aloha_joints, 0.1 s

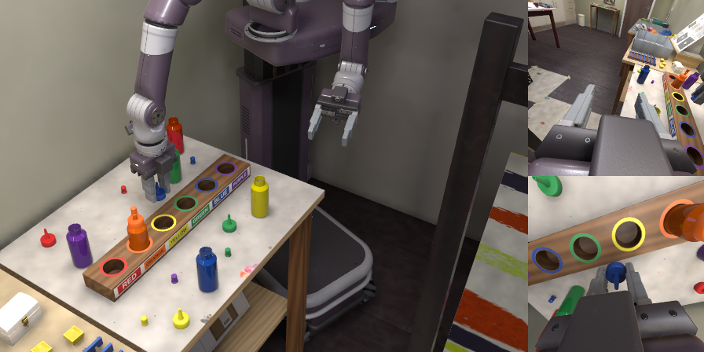R joints 77 48 32 79 -1 21 -89, 149 -592 91, -1 0 -100, 22 -97 0, 32. L joints -56 57 20 108 -1 -80 0, 346 -249 212, 52 -81 -26, -84 -54 1, 68. Torso joints 833. Base. Camera 1171 -1065 997, -62 48 -62, 61 79 0
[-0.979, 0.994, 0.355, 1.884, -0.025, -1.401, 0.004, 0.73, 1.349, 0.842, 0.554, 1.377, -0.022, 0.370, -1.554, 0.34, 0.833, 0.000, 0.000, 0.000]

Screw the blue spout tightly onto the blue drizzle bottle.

[-0.978, 0.994, 0.355, 1.884, -0.026, -1.401, 0.005, 0.73, 1.239, 0.857, 0.511, 1.332, -0.001, 0.441, -1.891, 0.24, 0.833, 0.000, 0.000, 0.000]
